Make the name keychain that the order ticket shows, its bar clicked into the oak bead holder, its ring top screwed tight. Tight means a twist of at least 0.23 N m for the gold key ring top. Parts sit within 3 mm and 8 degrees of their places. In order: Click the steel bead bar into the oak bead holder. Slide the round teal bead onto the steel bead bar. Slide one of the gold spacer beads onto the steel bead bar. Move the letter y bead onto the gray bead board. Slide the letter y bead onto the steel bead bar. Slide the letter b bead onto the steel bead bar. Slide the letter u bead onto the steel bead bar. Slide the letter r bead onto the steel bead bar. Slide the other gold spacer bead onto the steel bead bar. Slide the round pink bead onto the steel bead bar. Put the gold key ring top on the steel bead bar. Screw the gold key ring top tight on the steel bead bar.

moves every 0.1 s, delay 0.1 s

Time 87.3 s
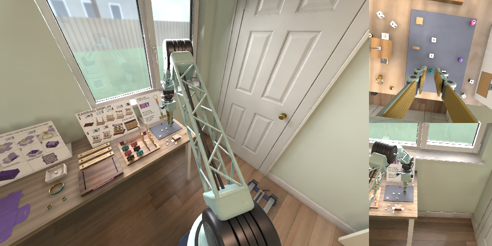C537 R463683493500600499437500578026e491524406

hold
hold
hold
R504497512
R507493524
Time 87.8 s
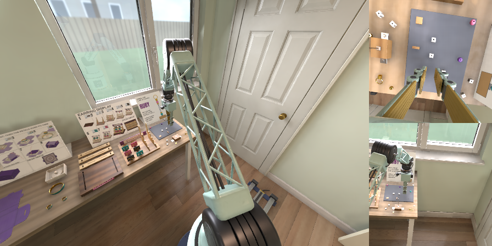C537 R464683493500600500437500578026e491523406

R510493532
R509497531
R507504524
R504510515
R502509506
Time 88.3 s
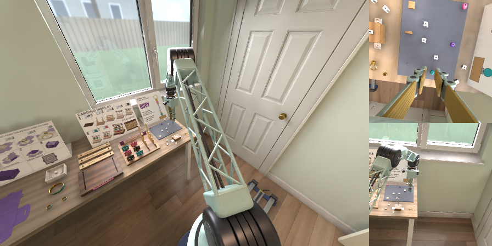C537 R468682507500600499437501578026e494532412

hold
hold
hold
R500508502
R501515503501500499500
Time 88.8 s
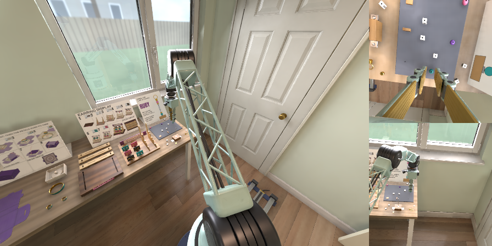C537 R468683508500600500437500578026e494534413

R501520503
R500517502
R500509501
hold
hold
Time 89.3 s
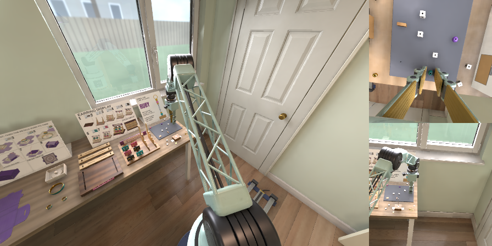C537 R468691509501600500437500578026e493539415

hold
hold
R500500500500500500474
hold
hold
hold
